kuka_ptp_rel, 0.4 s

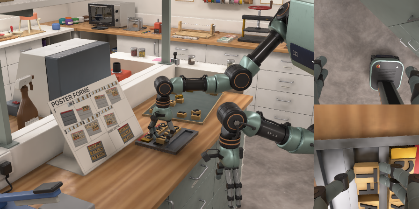R joints 35 0 57 -1 -91 38, 603 -242 34, 2 -2 -100, 79 -62 3, 37, tips 0 -27 146, 12 27 146, -12 27 147. L joints 17 8 97 8 -114 91, 497 282 106, 0 0 -100, 0 -100 0, 126, tips 0 75 145, 12 -74 147, -12 -74 147. Torso joints 846. Base. Camera 865 1232 760, -15 -92 -36, -99 16 0

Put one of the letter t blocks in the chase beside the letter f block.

R: PTP_REL {A1 -1.66, A2 2.05, A3 2.43, A4 2.58, A5 -1.79, A6 -1.02}
R: GRIP(22.7)
L: PTP_REL {A1 0.04, A2 0.02, A3 -0.11, A4 0.02, A5 0.05, A6 -0.01}
